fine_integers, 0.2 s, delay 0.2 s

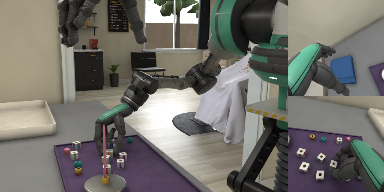R 417 -304 26, 19 34 -92, 86 -51 -1, 11, tips 16 29 125, 15 66 126, 7 44 74, -10 40 66, -21 39 59. L 554 -13 335, 0 0 -100, -100 0 0, 96, tips 15 12 123, 21 -106 124, 4 -106 125, -13 -107 122, -28 -104 102. Camera 742 387 337, -52 -83 -20, -84 53 0
41661,-30441,2608,-25098,-14348,-5064,1057,1554,2904,12466,1524,6552,12554,654,4371,7379,-969,4042,6624,-2121,3877,5943,55369,-1269,33519,-22212,22206,75,9600,1511,1199,12309,2106,-10569,12422,400,-10623,12529,-1251,-10687,12155,-2813,-10443,10218

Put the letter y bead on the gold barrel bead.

41690,-30483,2396,-25107,-14345,-5069,0,1462,3546,12467,1526,5867,12557,647,4371,7372,-981,4035,6554,-2108,3867,5884,55370,-1262,33522,-22213,22207,75,9600,1511,1199,12309,2106,-10569,12422,399,-10623,12529,-1251,-10687,12155,-2813,-10443,10218
